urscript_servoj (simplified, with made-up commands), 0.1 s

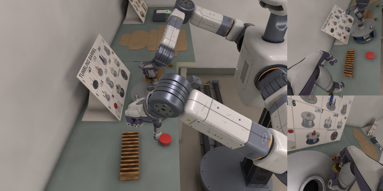R joints 110 11 -108 95 -98 101 -47, 545 -48 116, 0 0 -100, 59 -81 0, 22, tips 16 20 106, 17 71 108, 6 43 74, -10 40 64, -22 40 58. L joints 125 74 -99 85 117 -84 -29, 512 418 285, -1 0 -100, -70 71 1, 63, tips 15 -8 124, 23 -86 126, 6 -85 126, -10 -41 66, -22 -39 59. Torso joints 625. Base. Camera 455 856 771, 11 -77 -63, -99 -10 -5
right: servoj([1.9249, 0.1959, -1.8856, 1.6582, -1.7079, 1.7592, -0.8223])
right: rq_move(197)
right: set_thumb([0.016, 0.020, 0.106])
right: set_index([0.017, 0.071, 0.108])
right: set_middle([0.006, 0.043, 0.074])
right: set_ring([-0.010, 0.040, 0.064])
right: set_little([-0.022, 0.040, 0.058])
left: servoj([2.1847, 1.2876, -1.7209, 1.4896, 2.0428, -1.4677, -0.5073])
left: rq_move(87)
left: set_thumb([0.015, -0.008, 0.124])
left: set_index([0.023, -0.086, 0.126])
left: set_middle([0.006, -0.085, 0.126])
left: set_ring([-0.010, -0.041, 0.066])
left: set_little([-0.022, -0.039, 0.059])
set_torso([0.625])
set_base([0.000, 0.000, 0.0000])

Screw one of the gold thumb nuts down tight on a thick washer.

right: servoj([1.9517, 0.2439, -1.9051, 1.7484, -1.7577, 1.6757, -0.9223])
right: rq_move(204)
right: set_thumb([0.016, 0.022, 0.106])
right: set_index([0.017, 0.071, 0.107])
right: set_ring([-0.010, 0.040, 0.065])
right: set_little([-0.021, 0.040, 0.059])
left: servoj([2.1844, 1.2881, -1.7212, 1.4925, 2.0420, -1.4664, -0.5055])
left: set_thumb([0.015, -0.007, 0.124])
left: set_middle([0.006, -0.086, 0.126])
left: set_little([-0.021, -0.039, 0.059])
set_base([0.000, 0.000, 0.0001])
